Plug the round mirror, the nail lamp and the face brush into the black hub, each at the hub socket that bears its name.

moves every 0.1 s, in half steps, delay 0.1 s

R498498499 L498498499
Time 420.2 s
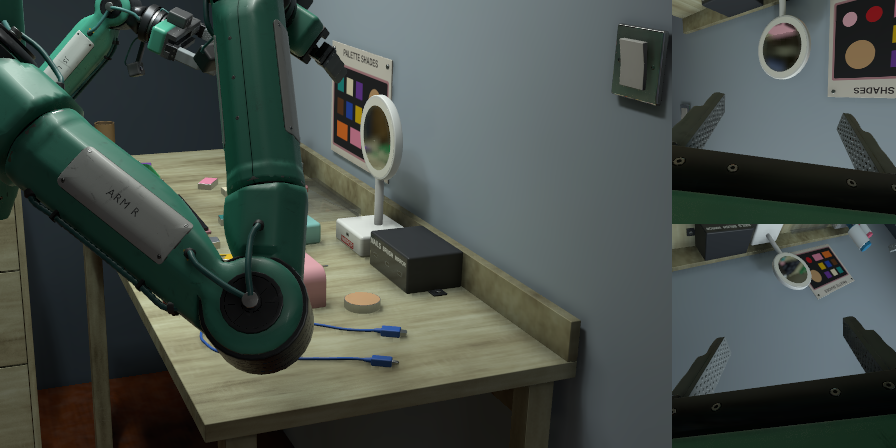C518 R495546566527548584423458548110e486593464 L458565688591538481527483595110e345612691

R496500499506496506500 L499500497495504497500
R496500499513488513495 L503502495484510492497
R496502499519484519500 L506504494477514487500
R494502501524482523500 L507506493474518485500
R493502500525480524500 L507506493469520485500
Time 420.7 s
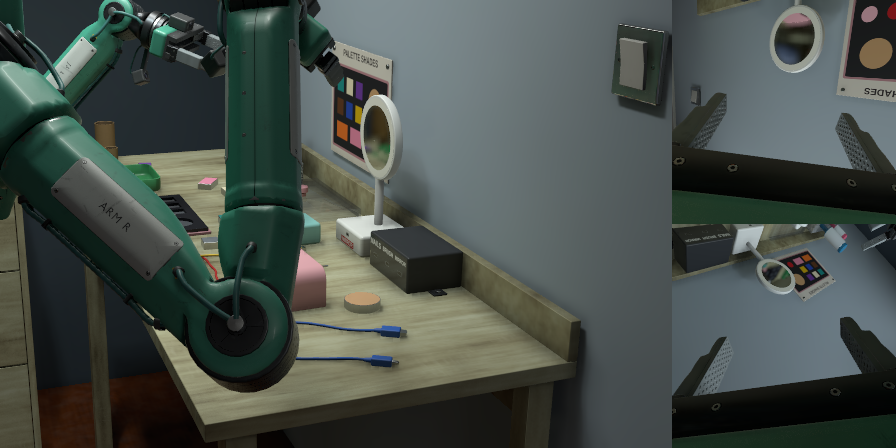C518 R494546566515541590424446537105e483598464 L459566687591529470534492594107e346615688

R493502500525480524496 L506506494469520485496
R494500498525480524500 L506504494469518485500
R494500498524480525497 L505504496469518485500
R494500498522480524500 L504504498470518483500
R496502499524480523496 L506504499469516482495e540530457
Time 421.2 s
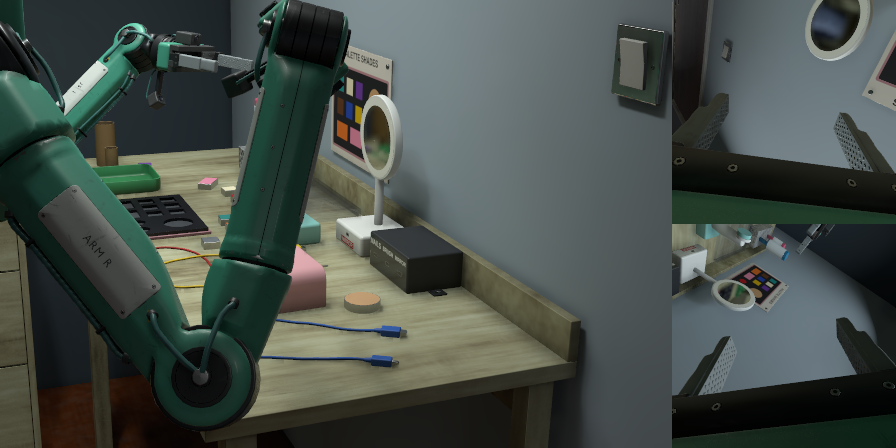C518 R493547566490520598435424509098e473613469 L461568686586505449551512585103e352624679

R497502498525480524500 L506506499468514484500
R499502497524480525495 L503504502467514485495
R505504496524480525500e471540548 L503504507467510485500
R509508497524480523489 L501504510464504486496
R524518499521484523500 L502504511463502488500
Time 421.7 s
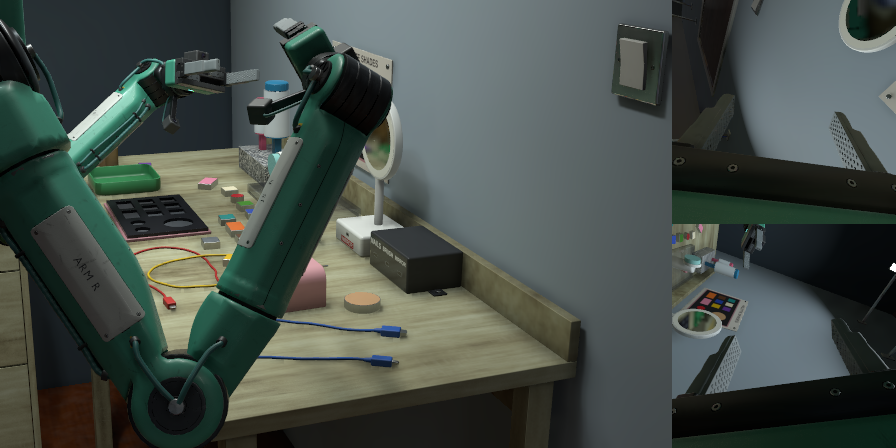C518 R494548566470493595455413480079e465624479 L462569687578475442563528572089e360631667

R544530502515490521495 L502500511463500488496
R548532503511494527500 L504500512464496489500
R539522502509498534496 L507498514463494490500
R526512500506500538500 L508496517463492490500e531516441
R517506499506500538500 L510496521464490489496e535514442
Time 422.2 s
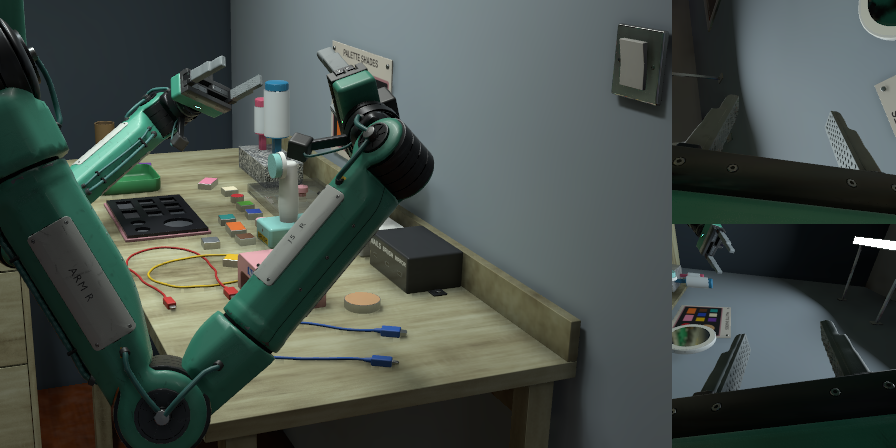C518 R504555567468473591481408467069e459630487 L464569691575450457565544561085e366637654

R514504500508500539500 L512496525464488489500
R514504500508502539495e469520518 L515496529464486489500
R513504499508502539500e469518515 L515496529464486489500
R511504498508500539497 L515496529463486490497
R511504498509500537500 L515498529464486493500
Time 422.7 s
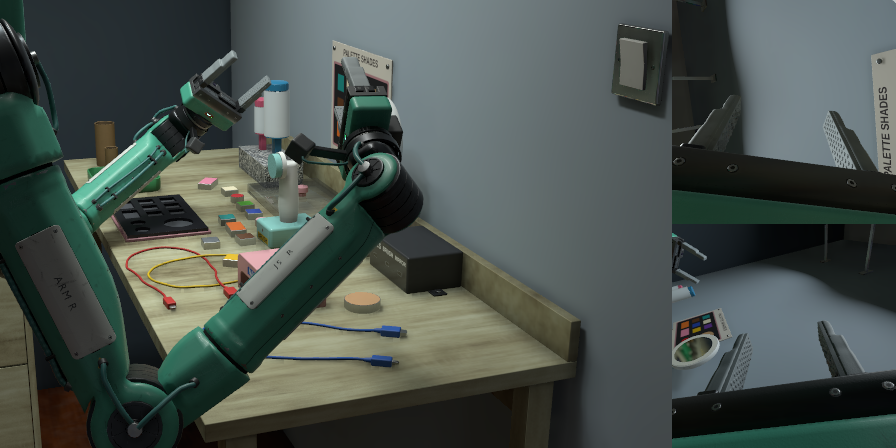C518 R508556567481458589514409460061e451635490 L468569698572432485564557552078e375640639

R513504499509500537497 L516500527466486494500
R514504497509500537500 L514506526463488498500
R515504495511502538497 L514510523463490502500
R515508495511502538500 L513516520462492506500
R516508494511502538495 L512518518463496509500
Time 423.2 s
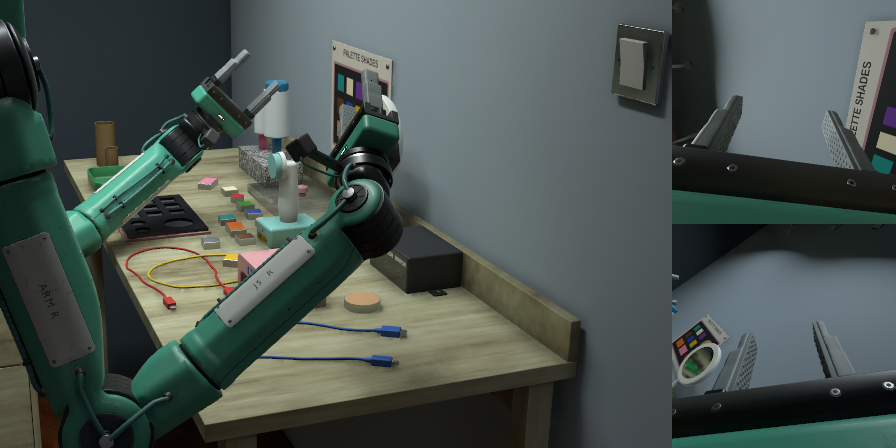C518 R512558566499447585543424452055e442638491 L473570705571431516560571537078e381640628

R521510490511504538500e467510507 L510522514464498512500e469508504
R522512488512506536495 L510524514462500514497e451508528
R523512486511506534500 L508522510467500514500e432506556
R522512488510506528500 L506520509472502513500
R522512488510506525497 L503516507476502511500
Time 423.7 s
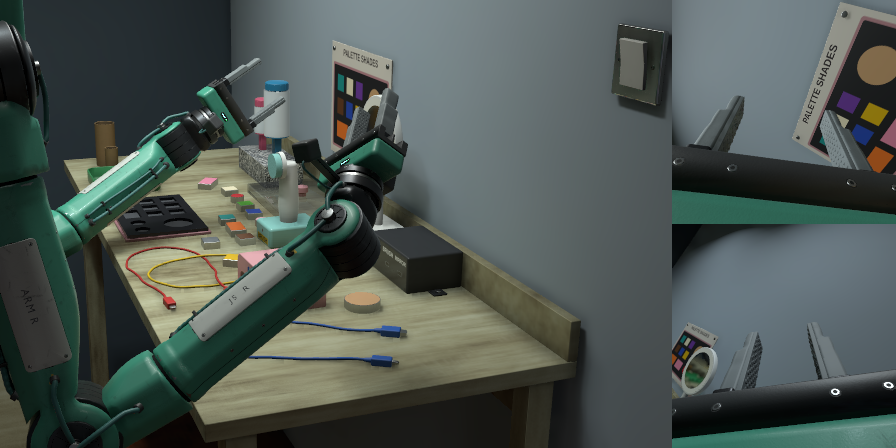C518 R518561564519442579562445444045e434641492 L476576709577447535552584514075e370642632

R525512490510506525500 L504518505476504511500e390456658
R532514492509506527500 L504522505475504512500e403436659
R536516492506504530500 L504528505473504516500e429428638
R543518492506504535500 L505528503469506518500
R549520494506506538500 L507528500468508520500
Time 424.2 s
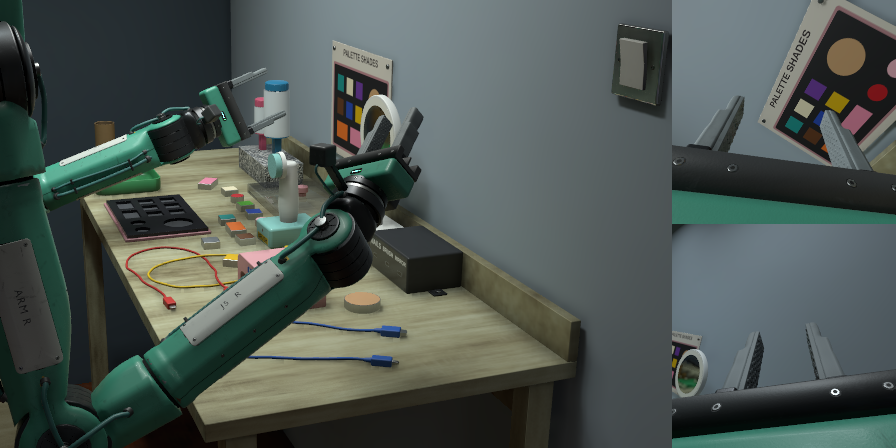C518 R527565561540444573571469437042e431641490 L478582710585468543540591488075e346631668

R553522499504506538500 L507530500468508520500
R551522502502504537500 L506530499469510518500
R542518501500504533500e567438391 L504526498472510517500
R531514501499504528500 L504522498477508516500
R523512501497504527500e598376361 L502520497479506515500
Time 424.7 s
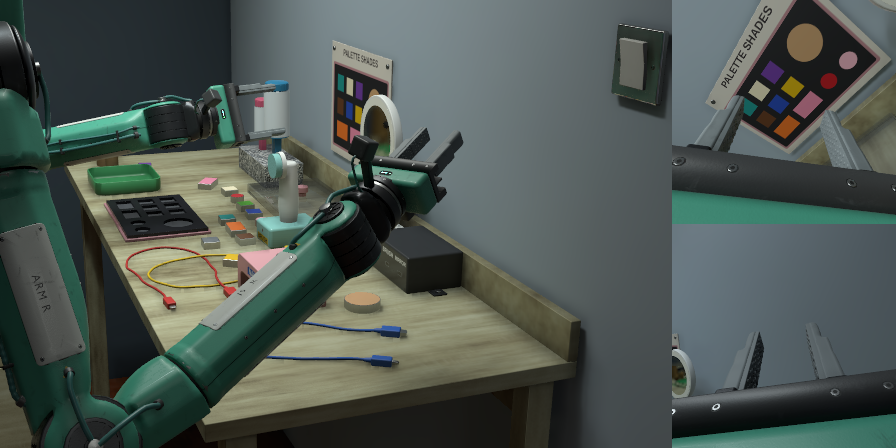C518 R540571562559459569574494433042e442632470 L480590710591495540523589460075e339613689

R523518501493506529500e605348372 L503522495476508515500
R523528498487506535500 L503526495472510517500
R518528495484508535500 L503528495470512521500
R512528496481508536500 L503530492470512521500
R507526497480508535500 L501530491470512521500
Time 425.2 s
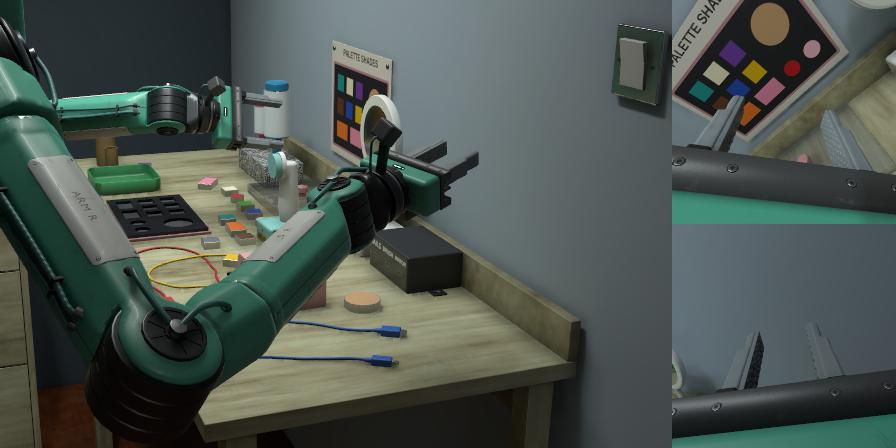C518 R546578562572484568570509429042e465597441 L482598709593519531504579439075e338598700

R501528496478506534500 L500532488467512521500
R494528494478506534500 L502530487467514521500
R493526493476506532500 L501530484470516521500
R490526493476506532500 L499530483470516521500
R487526494475506531500 L499528480470516521500
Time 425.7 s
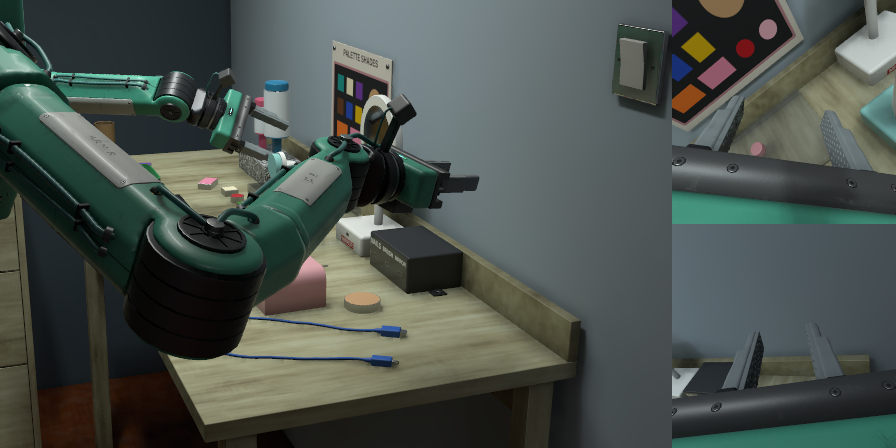C518 R546585560576520562561513422042e475575437 L483607705590542510482558420075e340583708

R483526494475504531500 L498528477468516520500
R481524492475504531500 L496528476469518518500
R482524491475506531500 L497528472469520518500
R481524492473506530500 L497526465470524516500
R482524491473506530500 L495524456474526514500
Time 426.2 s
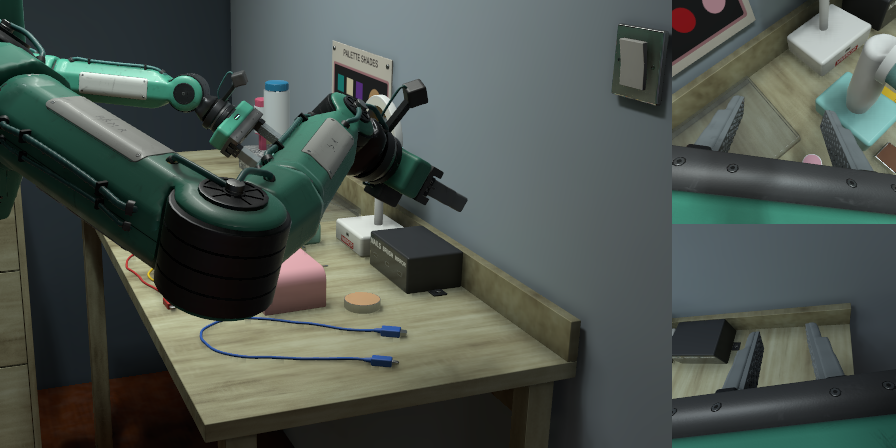C518 R542592558568553550553510416042e481568440 L483615700581557483461529413075e344575712

R480522490473506530500 L493522452475528512500
R479522489475506531500e530488534 L491520449476532511500
R480522490476506530500e529492536 L491520449477532509500
R483520489475506527500 L492518454480528509500
R483518489476504525500 L492514461483524508500
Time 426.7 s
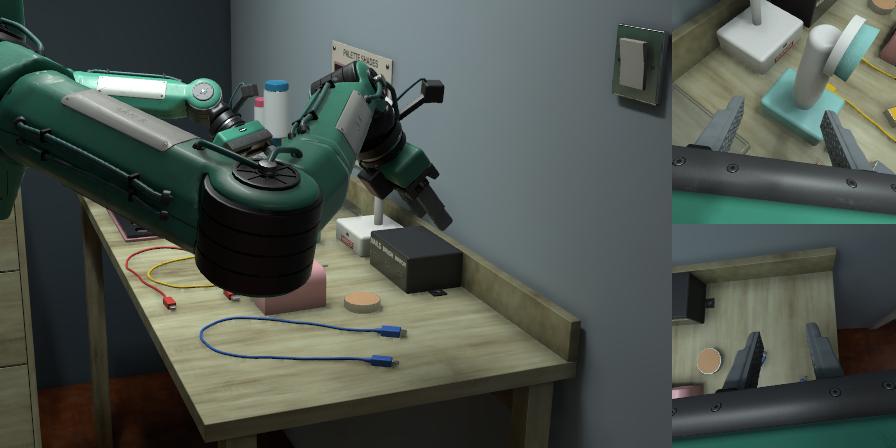C518 R537599556552580531547503412042e488566447 L481621688565557451436506423075e351581710

R488508492486504517500 L494508477491514503500
hold
R497498498 L497496498
L497496498500500500500e506496502
Le506496502
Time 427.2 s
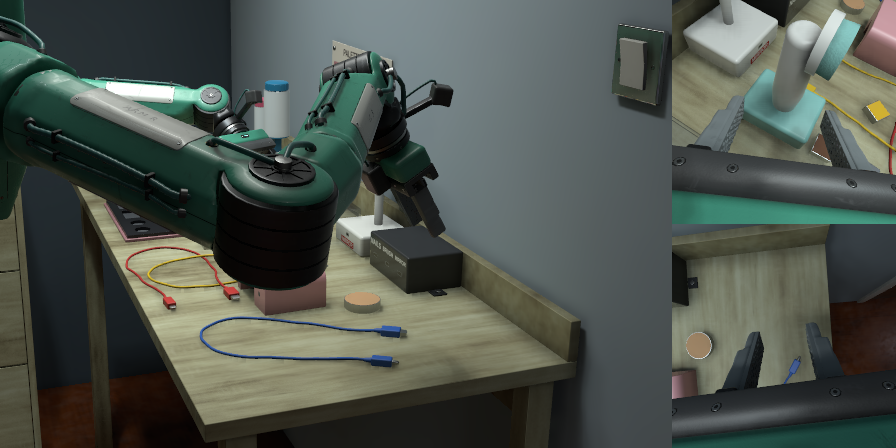C518 R535601554544587522545500411042e491566452 L480623684559556442430501429075e354584709

hold
L501500498
L508502491
L515504481
L522508474499500502500
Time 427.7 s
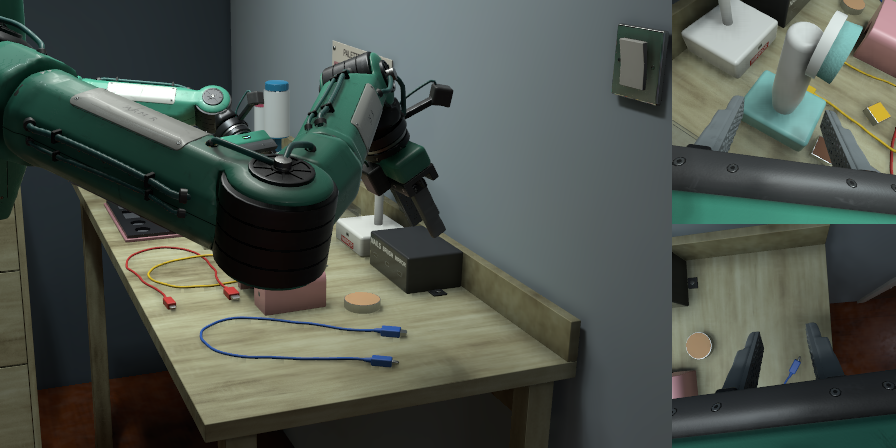C518 R536601555544587522545500411042e491566452 L482623683559556442430500429075e355584709

L524510470
L522514474
L519516479
L516516482
L514512483
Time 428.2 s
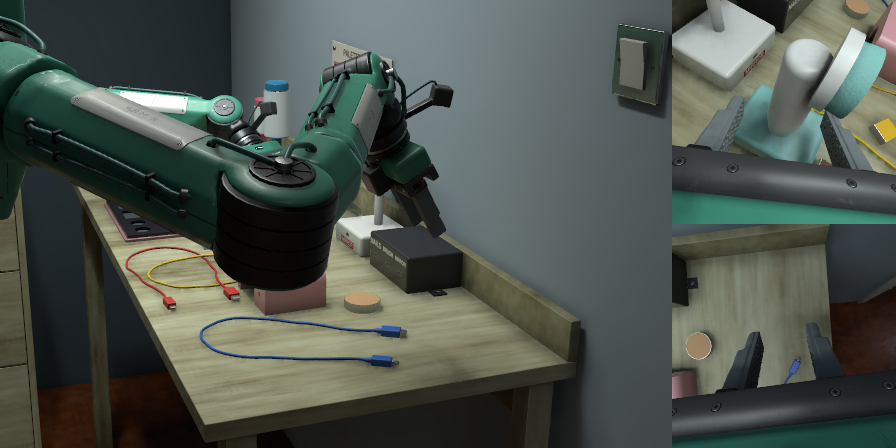C518 R536601555544587523545500411042e491566452 L487627677559556442430499429075e361587707

L507506490
hold
L498498499
L498498499500500500460
L498498499500500500460
L498498499500500500460
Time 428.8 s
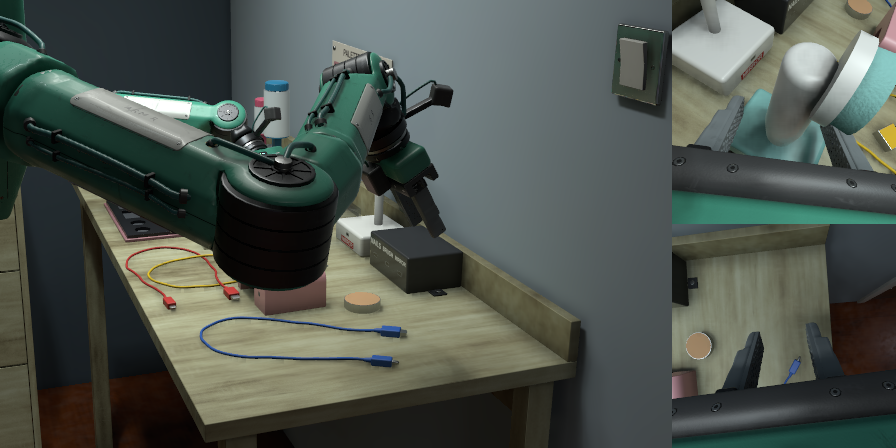C518 R536601554544587523545500411042e491566452 L489629674559556442430499429071e363589706

L498498499501500498460
L500498500501498498490
L500498500500498500490
L500498500500500500490
hold
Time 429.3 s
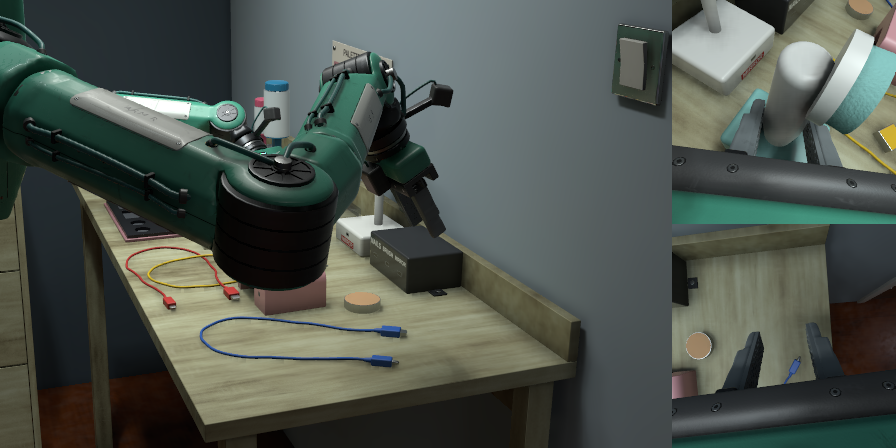C518 R536601554544587523545500411042e491566452 L489629674559556442430499428037e363589706

hold
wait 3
L500484500
L499474504
L504472519500502500500e511486505
L509480534500504500500e521490501
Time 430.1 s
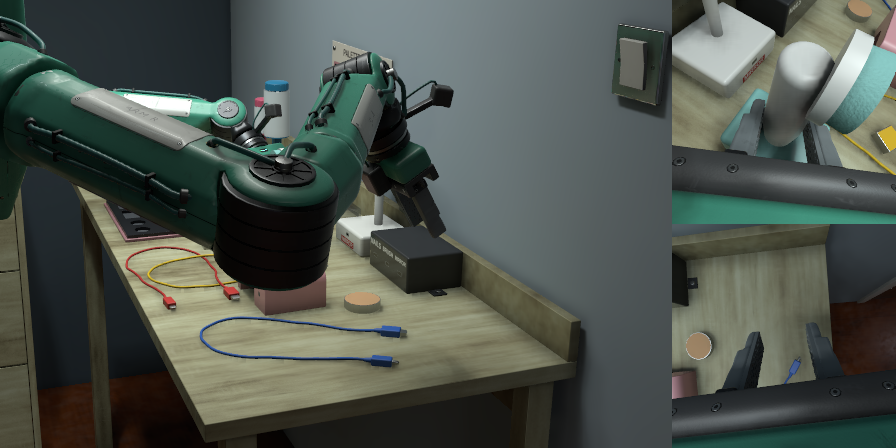C518 R536601555544587522545500411042e491566452 L489627675559556442430499428037e363588706

L520486549498506499500e538498496
L534494553499506497500e554502490
L555496548
L568496535
L574496529
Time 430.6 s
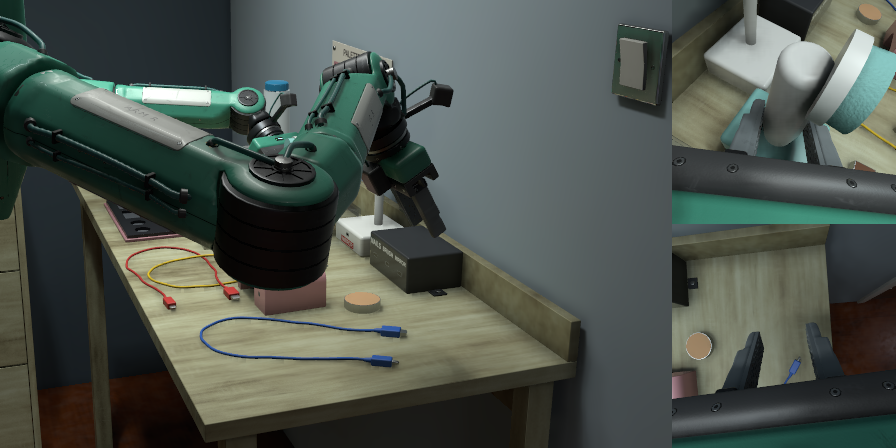C518 R536601555544587522545500411042e491566452 L497624687557555439427500432037e374587705

L572498528
L561498523
L545498515
L528502511
L517510506
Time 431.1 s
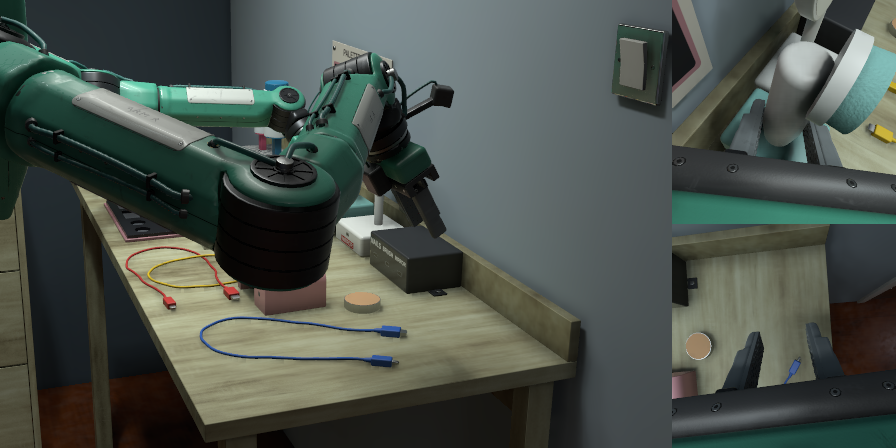C518 R536601555544587522545500411042e491566452 L515625694557556439427500432037e395586697

L507516504
L500518500500500500500
L496510499
hold
hold
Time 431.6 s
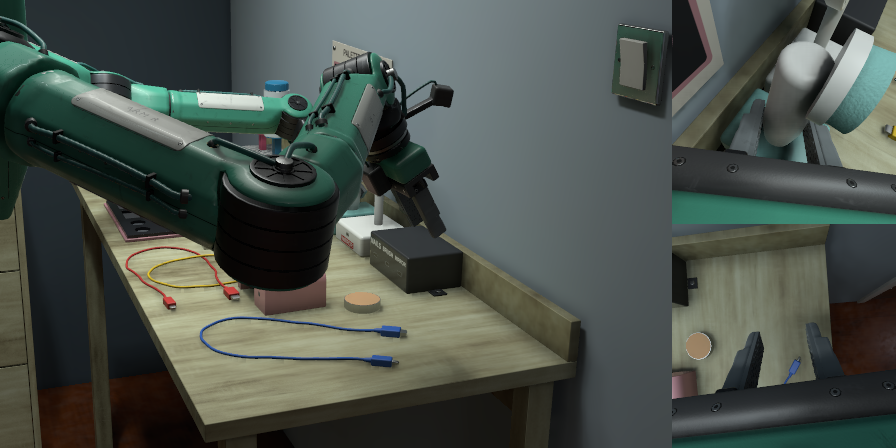C518 R536601554544587523545500411042e491566452 L518629695557556440427500431037e399586694

hold
hold
L497496498
hold
hold
L497498498
L497502498500500500528
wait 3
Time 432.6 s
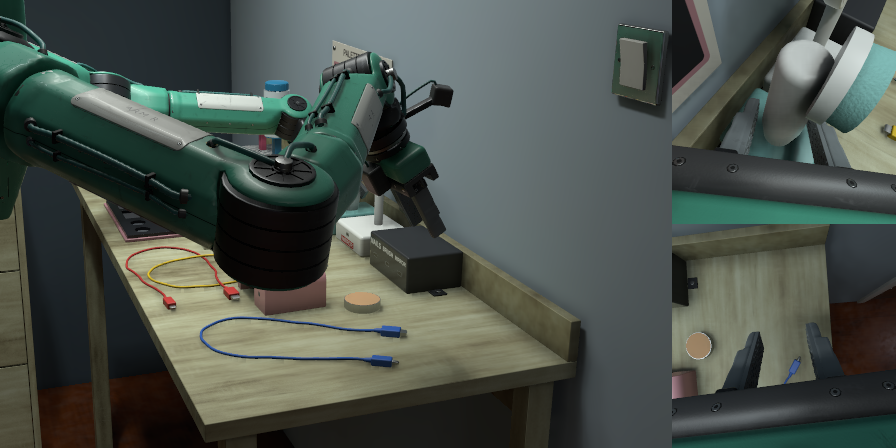C518 R536601554544587523545500411042e491566452 L517629695557556440427500431058e399587694

R498498499500502500497 L494496501
R494504494500512500500 L485484512
R492510487500522500500 L473472523e482482520
R487514484500532500500 L458470532501498503500
R486516481500538500497 L442480534501494506491
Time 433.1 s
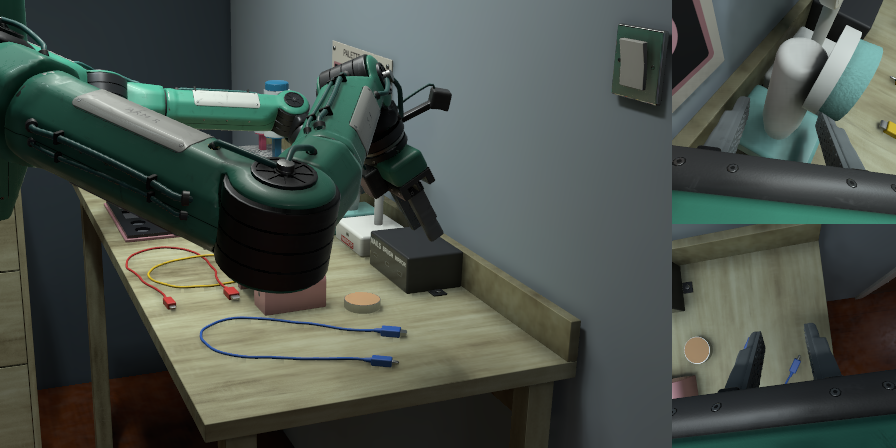C518 R535602553546587519537500407039e491567452 L515627697557556440427500431065e396585697

R484518480498540499500 L424506525505488510500
R483522479498540499497 L415528506508482517491
R479528474500540500500 L435526467509478523500
R475536469500538500500 L468508429510476525496
R470554461500532500500e490518493 L498492403508478524500e497472512
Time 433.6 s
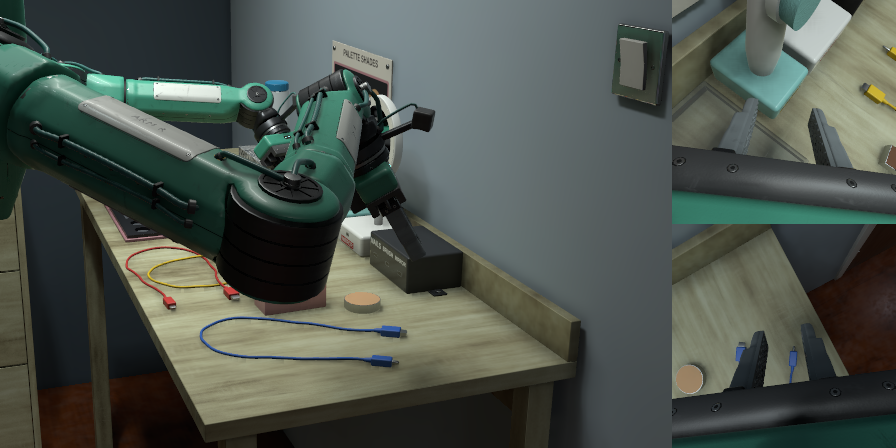C518 R531608548550587501502500400033e491571455 L497629700556566450437495422049e375584706

R466568457500526500500e481516481 L517482397507480522497e528472504
R470562459500516500500 L528478394506482520500e548478496
R476544470500508500497 L533474395505484518500e563482488
R487522484500504500497 L535474399504484517500e569484483
L535474399503486517496
